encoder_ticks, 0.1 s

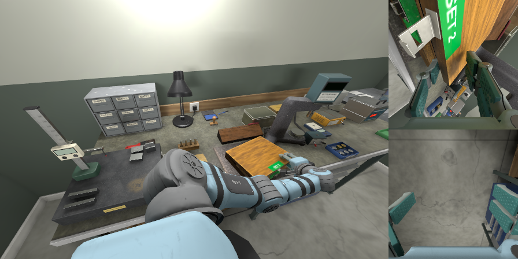R joints 70 0 45 0 -115 0, 554 -212 1076, 0 0 -100, 0 100 0, 120. L joints 49 -1 43 -51 -70 9, 608 368 981, 38 72 -59, -16 67 72, 44. Torso joints 438. Camera 42 83 1529, 19 75 -63, 97 -25 0
2843,2048,2562,2048,739,2048,120,2610,2035,2532,1466,1255,2149,44,438

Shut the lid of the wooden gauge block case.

2842,2048,2563,2048,739,2048,120,2626,2028,2472,1450,1279,2189,44,438
